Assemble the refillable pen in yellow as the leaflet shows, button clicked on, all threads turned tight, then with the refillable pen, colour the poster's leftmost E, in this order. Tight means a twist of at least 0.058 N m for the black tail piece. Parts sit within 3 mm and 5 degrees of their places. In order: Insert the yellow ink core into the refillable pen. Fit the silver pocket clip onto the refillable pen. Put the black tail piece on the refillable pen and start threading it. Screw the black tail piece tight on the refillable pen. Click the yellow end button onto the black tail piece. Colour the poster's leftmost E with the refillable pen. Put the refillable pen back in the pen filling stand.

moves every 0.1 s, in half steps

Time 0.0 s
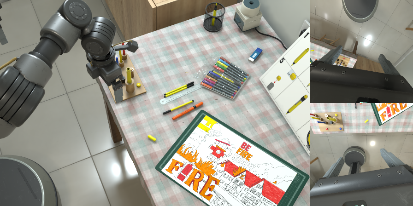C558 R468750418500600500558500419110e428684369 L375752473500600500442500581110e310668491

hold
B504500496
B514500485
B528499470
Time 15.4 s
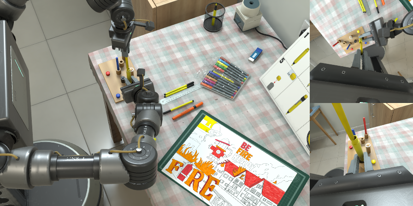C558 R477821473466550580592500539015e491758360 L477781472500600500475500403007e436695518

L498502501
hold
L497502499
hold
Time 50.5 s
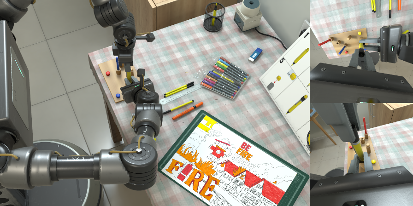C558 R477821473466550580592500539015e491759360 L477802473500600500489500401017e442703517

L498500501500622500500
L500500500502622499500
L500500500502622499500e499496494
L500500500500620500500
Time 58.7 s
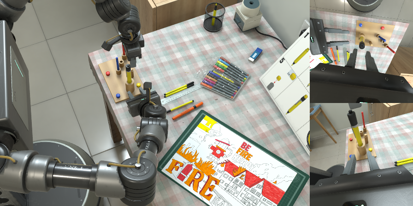C558 R484821458466550580592500539034e490756349 L482797475500600500467500594026e438695511

R512502474 L526516512500426504500
L521518511500406504500
R501500497 L517520508501398506500
L515522505501396506500e528550523
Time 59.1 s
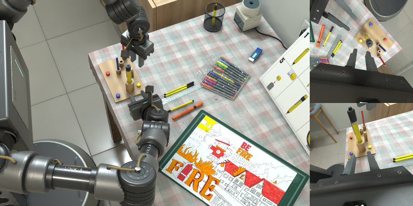C558 R484821456466550579592500540034e490756346 L486800477496600499417497556026e442701513

L513524506503394505500e528554523
L512526504504394507500e524550520
L509526504504394507500e521542511
R500498500 L507528503504394507500
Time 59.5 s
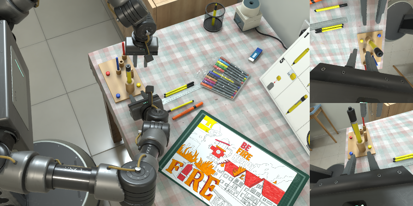C558 R485821456466550579592500540034e490756346 L488805478493600497401492485026e448711517

L506528501507394507503
L504528502508394509500
L503528501508396509500
L501528502510394508500
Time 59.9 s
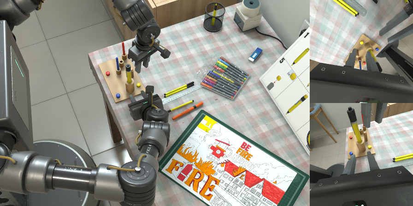C558 R485821456466550579592500540034e490756346 L489811478489599496437490423029e451720519

L500528500511396510500
L499528498511396510500e513536502
L497530499514396510500e510522496
L498530501514396510500e510522496
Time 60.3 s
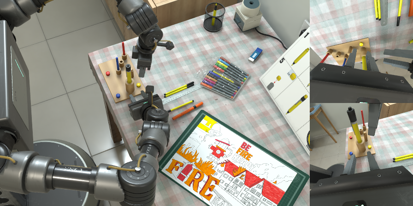C558 R485821456466550579592500540034e490756346 L489817478485599495505495400029e453727519

L497538499512416509500
L499554498506452506500
L500562500503482501500
L500558500500496500500
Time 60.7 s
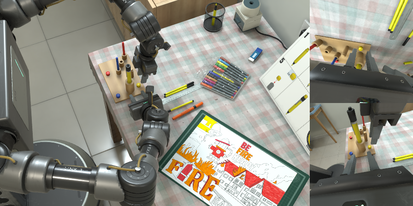C558 R485821456466550579592500540034e490756346 L489828478484599494535500406029e456735519

L500540500
L500520500
L500506500
hold
hold
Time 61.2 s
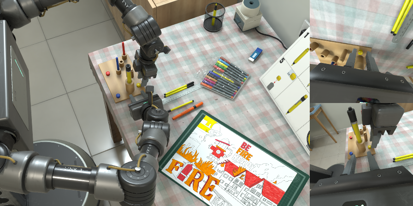C558 R485821456466550579592500540034e490756346 L489832478484598494535500406029e457739519

hold
L494512499
L489524497
L489530497
L492522498
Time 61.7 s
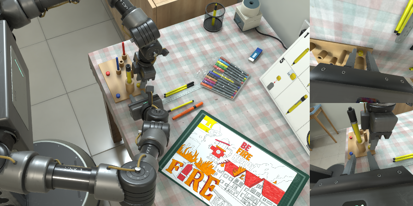C558 R485821456466550579592500540034e490756346 L487835478484598494535500406029e457741520

L494514499
hold
hold
L500500500500500500471
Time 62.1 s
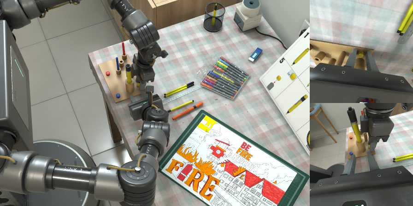C558 R485821456466550579592500540034e490756346 L487837477484598494535500406029e457742520

hold
hold
hold
hold
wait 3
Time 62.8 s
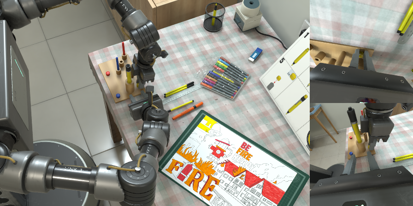C558 R485821456466550579592500540034e490756346 L487837477484598494535500406014e457742520

L500468500
L500436500
L500406500502500499500
R498500504 L497398499501500497500e479422501
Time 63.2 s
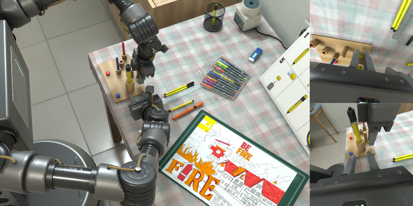C558 R485821456466550579592500540034e490756346 L487827477484599494535500406014e455736521

R491500520 L499392498501500494500e472404493
R482500539 L500394500503500493500e470408493
R475498555 L498406501503500493500e472426493
R474500561 L498426501503500493500
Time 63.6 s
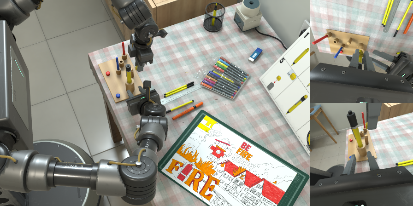C558 R482821463466550579592500540034e491757351 L487806477489599496535500406014e450718520

R475500558 L498472501501500494500
R479500553 L500512500502500496500
R485500540 L500538500502500496500
R491500527500502500466 L502538499502500496500
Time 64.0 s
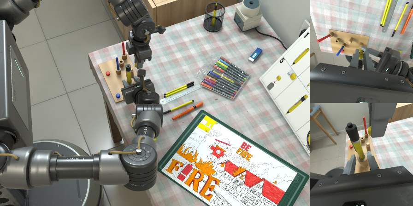C558 R477821473466550579592500540034e491758360 L486805477492600497535500406014e449717521

R494500513 L500502500
R498500504500500500500 L497462499
R497500499 L490436495
L479436489e475450494
